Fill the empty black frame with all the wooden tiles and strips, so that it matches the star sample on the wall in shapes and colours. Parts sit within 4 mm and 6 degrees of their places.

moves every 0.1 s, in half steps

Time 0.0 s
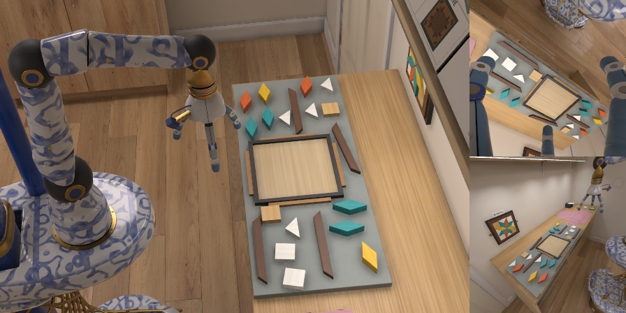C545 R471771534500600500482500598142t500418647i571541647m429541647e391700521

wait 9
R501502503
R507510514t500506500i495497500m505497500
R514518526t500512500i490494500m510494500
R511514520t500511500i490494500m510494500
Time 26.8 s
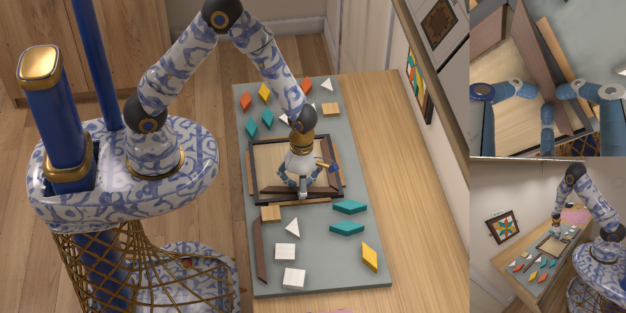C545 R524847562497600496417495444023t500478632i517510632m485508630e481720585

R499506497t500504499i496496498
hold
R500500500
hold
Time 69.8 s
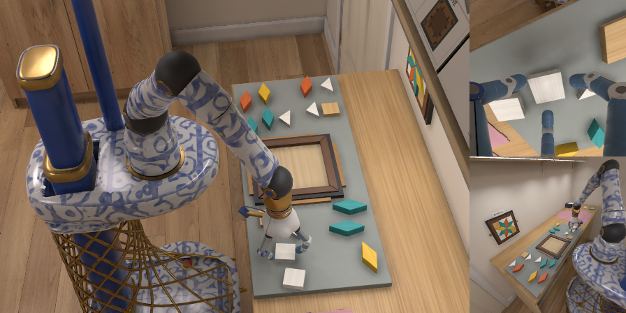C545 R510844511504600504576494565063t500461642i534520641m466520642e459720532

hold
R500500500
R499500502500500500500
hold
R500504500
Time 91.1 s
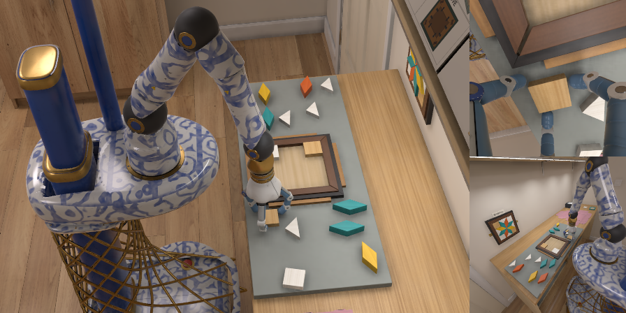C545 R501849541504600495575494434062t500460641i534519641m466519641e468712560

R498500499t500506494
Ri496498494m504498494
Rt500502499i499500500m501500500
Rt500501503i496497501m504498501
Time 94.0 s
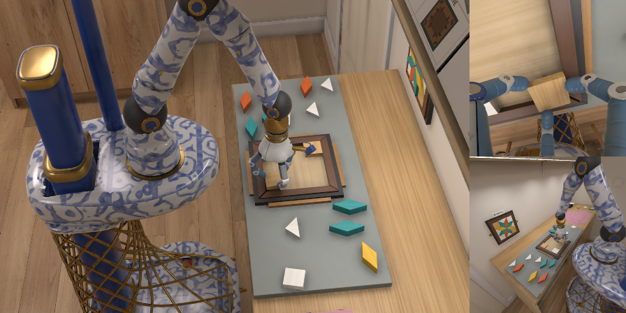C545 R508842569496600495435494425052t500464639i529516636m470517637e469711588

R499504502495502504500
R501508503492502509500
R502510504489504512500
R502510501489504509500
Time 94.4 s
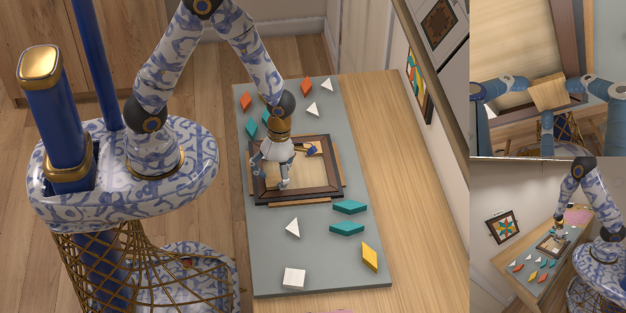C545 R508843569492599491434488426052t500464639i529516636m470517637e471714592

R500510500491502506500
R500510500
R500512500
R498510499
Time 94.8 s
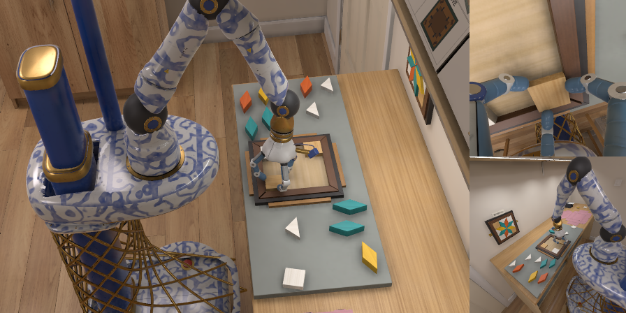C545 R508846569488598487434482427052t500464639i529516636m470517637e474716595

R497508498
R498504496
hold
R498502499
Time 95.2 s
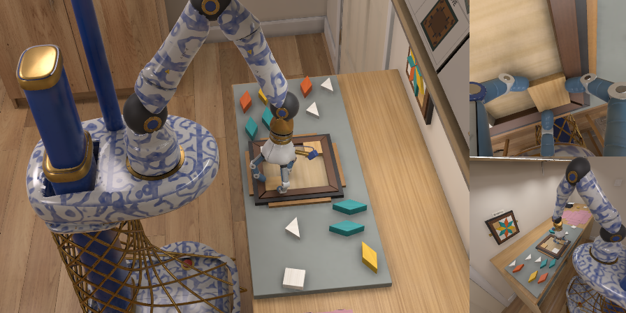C545 R507847569488598487434482427052t500464639i529516636m470517636e475717595

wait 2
R500500500t500502499i499499499m501498499
R500498500t500500501i499500500m500500501
R500496500t500499501i501500501m499500501
R500492500t500499502i502501503m498501503
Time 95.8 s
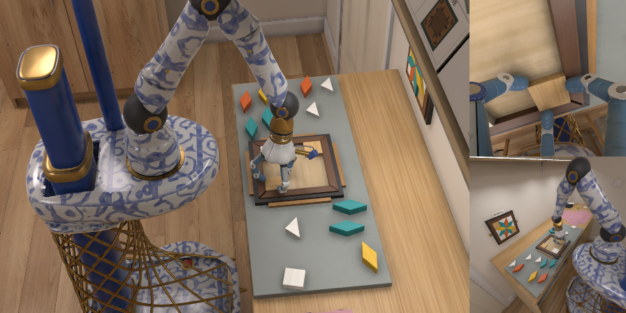C545 R507846569488598487434482427054t500463639i529516637m470517637e474716595

R500490500t500497503i503501504m498501503
R500488500t500498503i503502504m498502504
R500482500
R501474498m499501501
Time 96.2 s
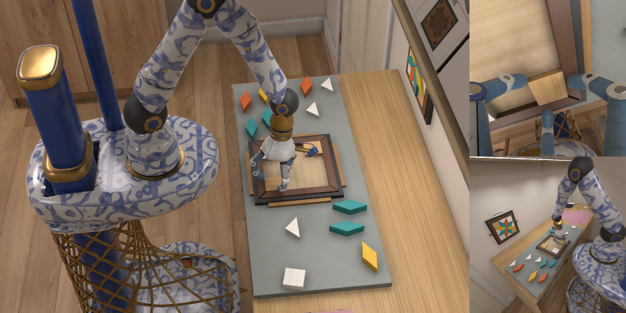C545 R507843569488598487434482427060t500461643i533518641m467519641e472715595

R501468488502494501500t500500499i501501501m499501500
R504468473503486499500
R505478446504474501500i501501500
R508490421506460502500
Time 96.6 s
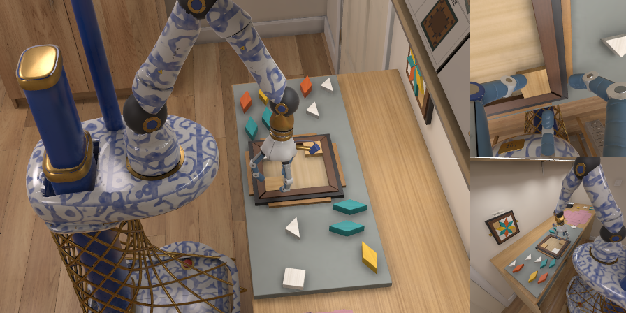C545 R508838561489599488445484418062t500461642i534519642m466520641e469712590

R511498399507448500500m499500500
R513500385507442500500
R512498380507440500500
R512498380507440497500
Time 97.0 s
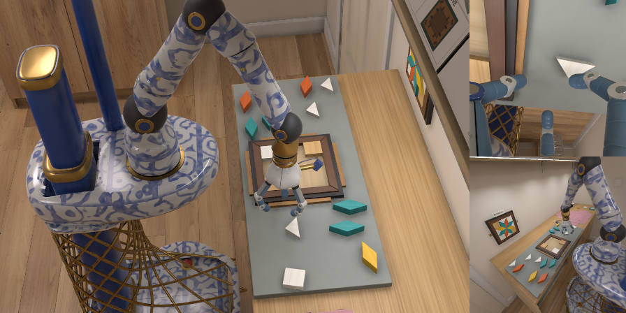C545 R511838537494599490483489402062t500461642i534520641m466519641e472712575

R510500379507440497500
R510500379504440498500
R511502377504438498500
R511506381503438495500
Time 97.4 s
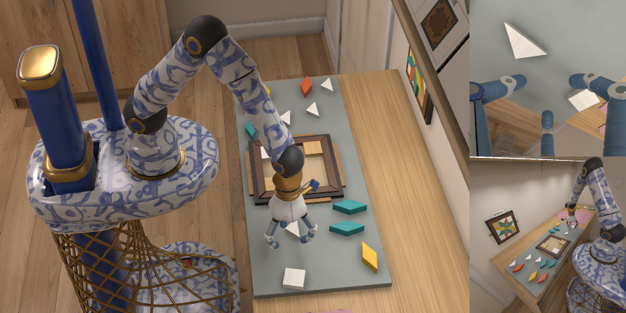C545 R513838511499600493526494404062t500461642i534520641m466519641e473716557

R508518392503444495500
R507526408501454496500
R506526434499466497500
R504520459499478497500
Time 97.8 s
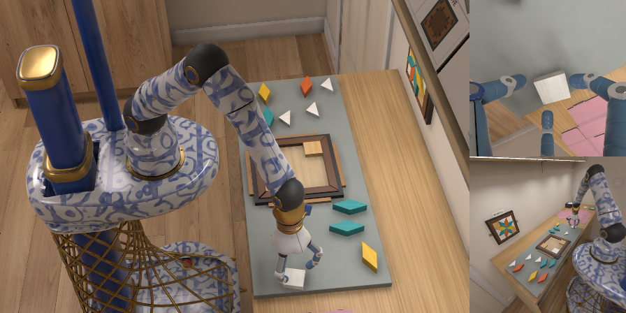C545 R514843494502600495553494416062t500461642i534520641m466519641e473723541

R502512482
hold
hold
R499498502500500500500
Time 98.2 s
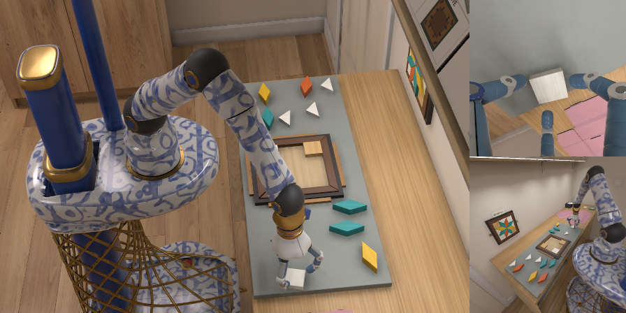C545 R514844493503600495555494417062t500461642i534520641m466519641e473724539

hold
hold
R500504500
R500510500
R500516500
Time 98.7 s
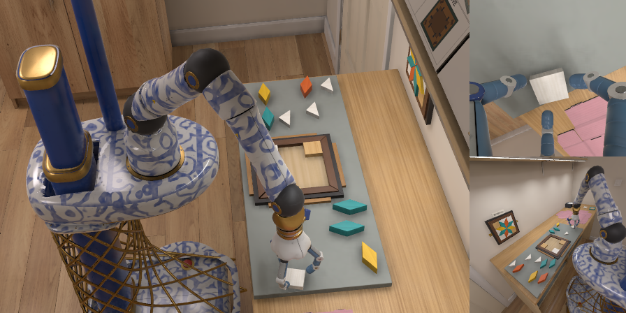C545 R514845493503600495555494417062t500461642i534520641m466519641e474724539

R498520499
R498518499
R500512500
R500506500
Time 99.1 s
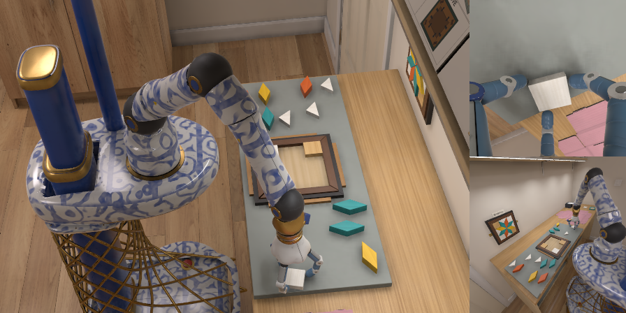C545 R514848493503600495555494417062t500461642i534520641m466519641e475726537

hold
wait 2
Rt500504496i496498494m505498494
Rt500505494
Ri496498494m504498494
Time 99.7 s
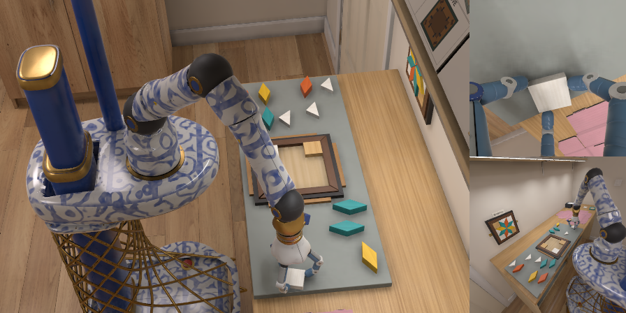C545 R514849493503600495555494417056t500464638i531518637m469518637e475726537

Rt500502500i499499501m500499501
Rt500501503i496497501m503498501
Rt500502503m504497501
R499496502t500503500i495497498m505497498
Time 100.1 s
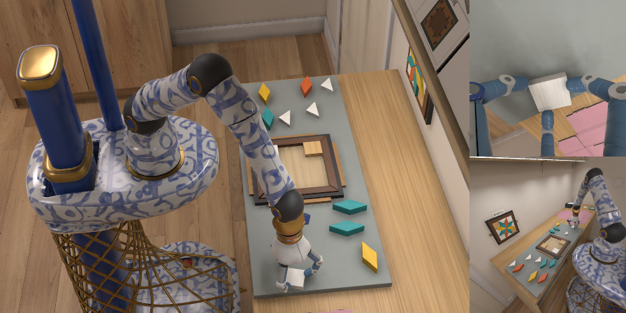C545 R514848493503600495555494417053t500464640i530517637m471517637e475726537

R499486502t500504498
R502472508t500504497m503498498
R506460519500498500500i496496498
R512456542500496500500i497496498
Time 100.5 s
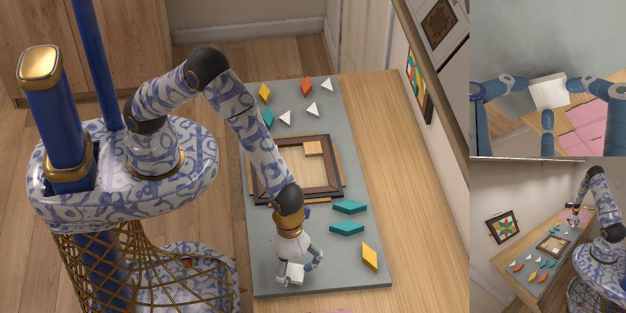C545 R514845494503600495555494417052t500464639i529518637m472516636e473723540

R520462570500492500500
R526476593500490500500
R531488611502490501500
R532496621502488501500
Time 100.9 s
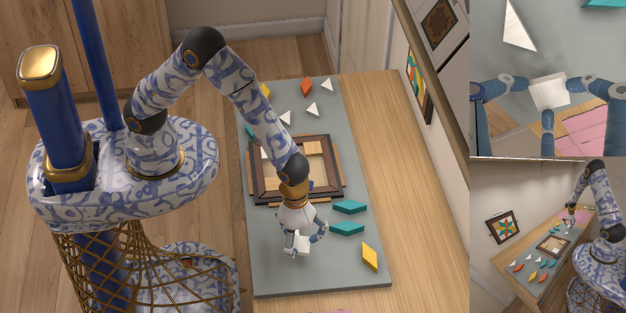C545 R520838513504600495561493421052t500464638i529517637m472516636e472717551

R532500623502488501500
R534500625502488501500
R534500625502488501500
R534500625500488500500
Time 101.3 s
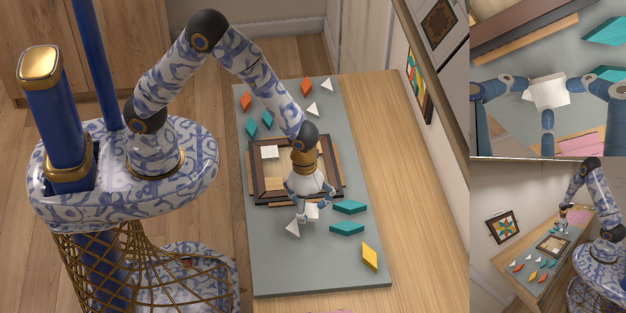C545 R527838539504600495568494427052t500464638i529517637m472516636e474715564

R533502622500488500500e512500547
R532508616500488500500
R528516604502490501500t500504499i497495498m501498499
R521520582503492499500
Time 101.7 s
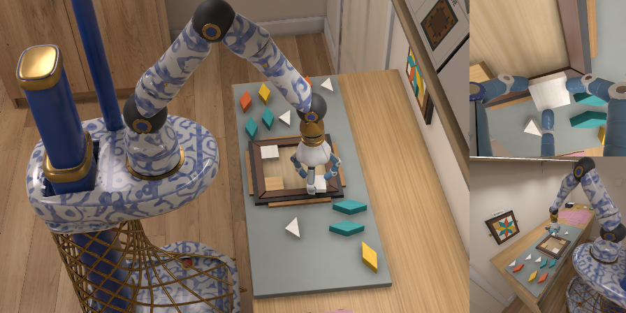C545 R534840563504600495573494432052t500464638i529517636m472516636e478716574

R514518553501494498500
R507512529
hold
hold
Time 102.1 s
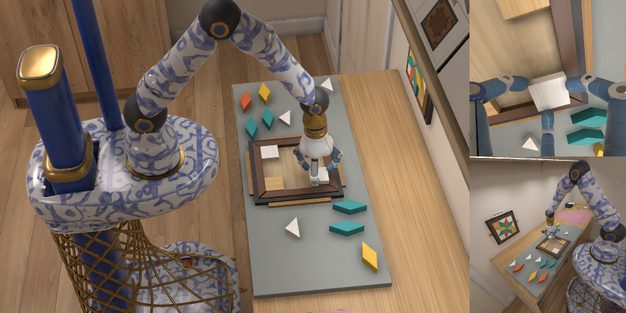C545 R536842571504600495575493434052t500464638i529517636m472516636e480718577

hold
hold
R500500500
R499502502498498496500
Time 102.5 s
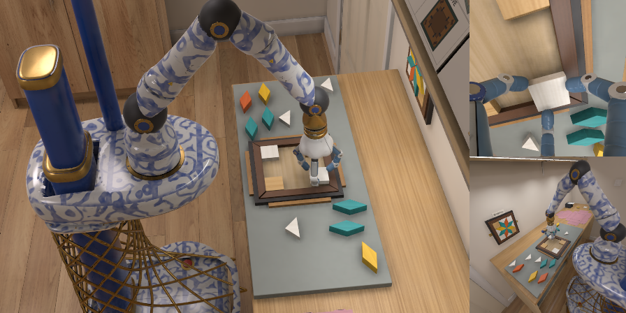C545 R536842571505600495575493434052t500464638i529517636m472516636e480718577

R498506503494498491500
R496508502492498490500
R497508501492496490500
R497508501
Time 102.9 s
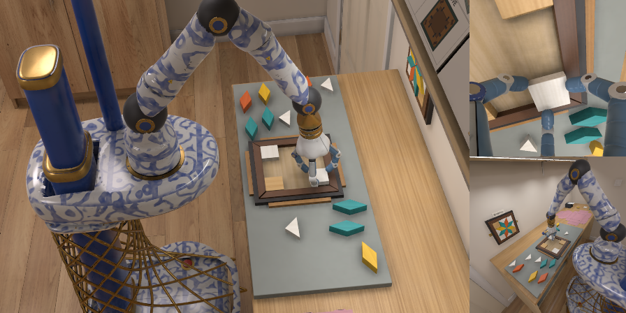C545 R536844571512599491576485437052t500464638i529517636m472516636e479717580

R500508500
R501510498
R501510498
R501508498
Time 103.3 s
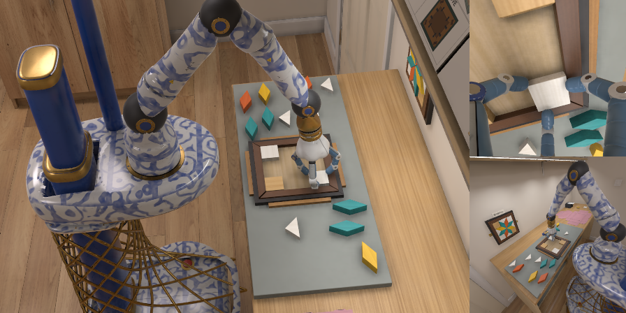C545 R536846571512599491576485437052t500464638i529517636m472516636e480718581

R501506498
R501502498
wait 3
Rt500503499i499498499m500499500
R499498502t500501500i500500501m500501500
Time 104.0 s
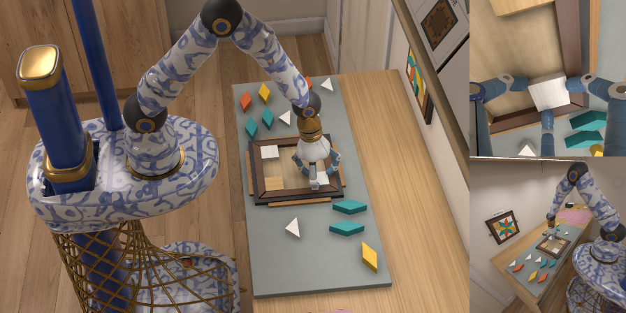C545 R536847570512599491576485437052t500464638i529517636m472516636e481719581

R499496502t500499501i501500501m499501501
R500492500t500498502i502501502m498501502
R500490500t500497503i502501503m498501503
R500488500m498501503
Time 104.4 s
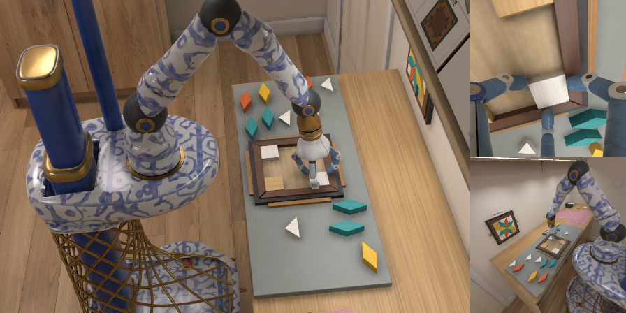C545 R536845571512599491576485437057t500462640i531518639m470518638e480718581

R500480500t500500501i501501502m498501503
R500472500t500501499m498501501
R500480500i501501500
Rt500499499
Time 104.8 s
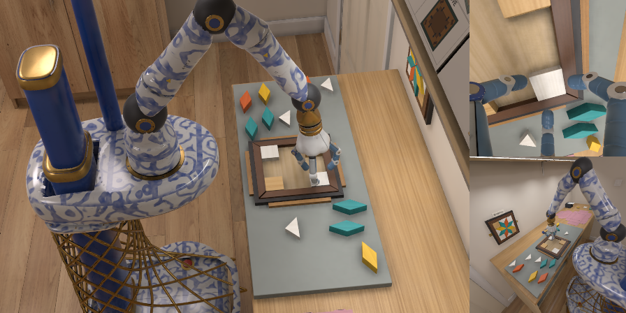C545 R536841571512599491576485437059t500462641i533518640m468519640e477716581

Rt500499500
hold
R499498502t500502498i498499497m502499497
R501496513500502500500t500507494i493496493m507496493
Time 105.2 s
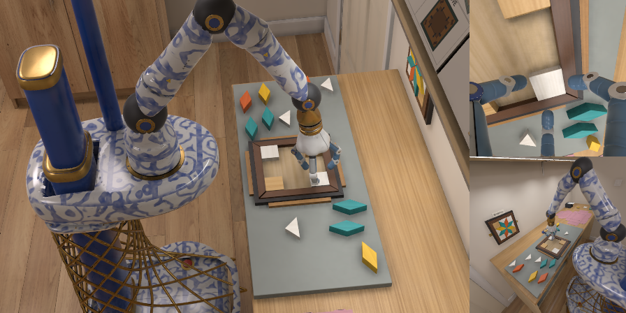C545 R536841571512599490576485437057t500463639i532518639m469518638e477716581

R501492530502504501500t500512492i490494493m510494493
R502488562503506502500m505497496
R501486590505508503500i498499498
R503492616504510505500t500501501i499500499m501499499
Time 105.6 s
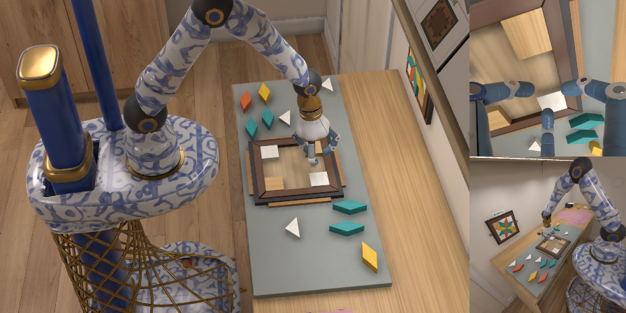C545 R537838586510599492573488433039t500473632i524514633m475514633e476716586

R503498630505512506500t500493505i496498498m505497498
R504500636507514504500t500492504i498499500m502499500
R504502636507514504500t500500498
R505508639505514506500t500504496
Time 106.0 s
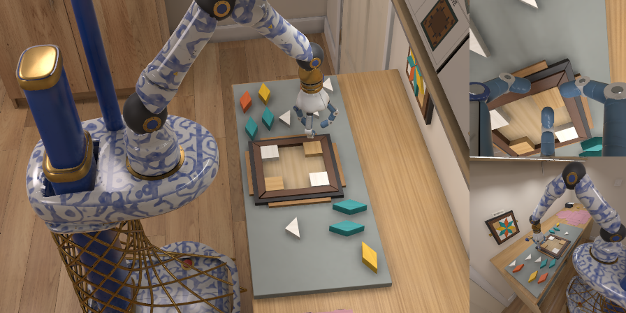C545 R538839614505600495566493425039t500469634i522513632m478513633e477719599

R504518636507514507500t500505497
R502526622507512504500t500504499
R502530603505510503500
R502528576505506503500
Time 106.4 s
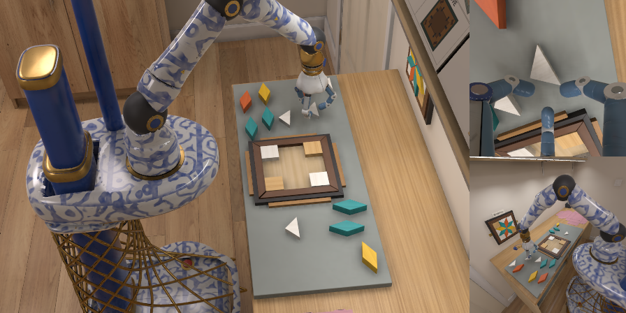C545 R538844639501600498560498420036t500474633i522513632m478513633e481729611

R502522547503504502500
R501510520
hold
hold
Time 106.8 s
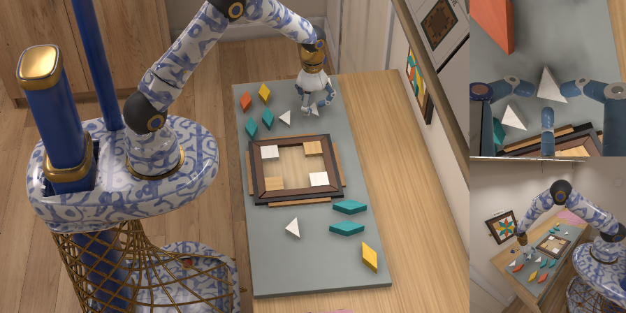C545 R538846643500600499559499419035t500474633i522513632m478513633e482732615

hold
hold
R500506500
R501512498502500501500
R501514498
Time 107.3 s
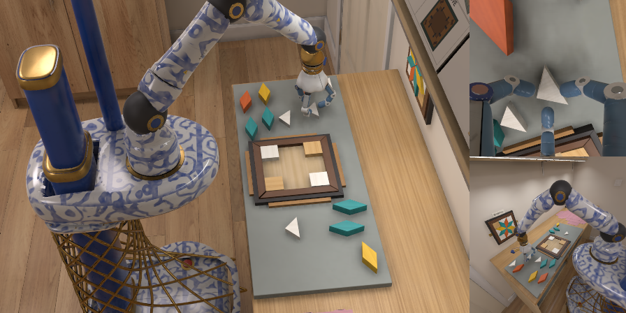C545 R539847643500600499559499419035t500474633i522513632m478513633e483733615

R500512500
hold
R500502500
hold
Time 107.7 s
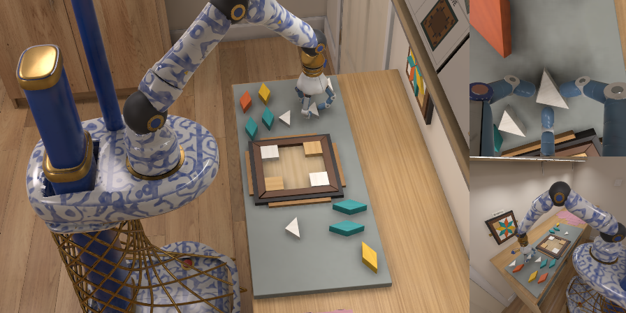C545 R539849643500600499559500419035t500474633i522513632m478513633e483734615

hold
Rt500502500i498499500m503498500
Rt500504500i496498500m505497500
Rt500504500
Rt500504500i496498500m505497500
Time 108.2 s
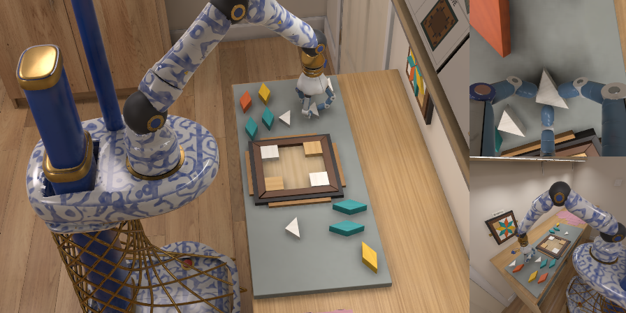C545 R539849643500600499559500419028t500477633i519511632m481511633e483734615

Rt500503500i496498500m505497500
Rt500503500i496497500m505497500
Rt500499499i499499499m502499498
Rt500502498i496498497m505498496
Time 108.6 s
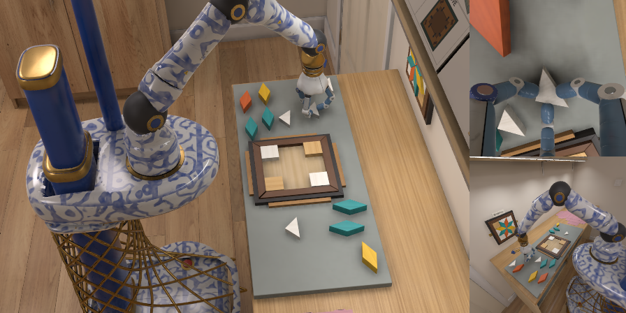C545 R539849643500600499559500419024t500479633i518510633m484509634e483734615

R500500500i495498496
R500490500i495498497m505498497
R498478499500498500500
R496464492500492500500i496498498
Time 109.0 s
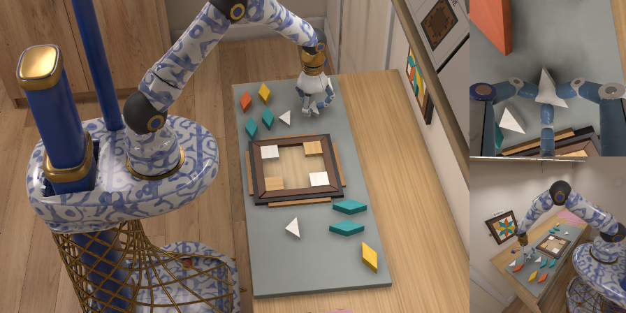C545 R539847643500600499559500419024t500478632i518510632m483509633e483733614

R492456483500482500500t500502499i497499498m504499498
R483462464500462500500
R477474448500444500500i496499498
R470486434500432500500i496498498
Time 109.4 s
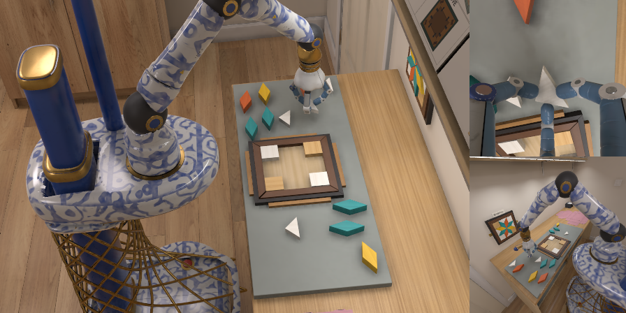C545 R535840636500600500578500437024t500479632i518510632m484509633e479725607

R467496427499424502500i495498498m505498497
R466500421499418502500
R466500419499414502500
R465500420499416502500t500503498i495498497
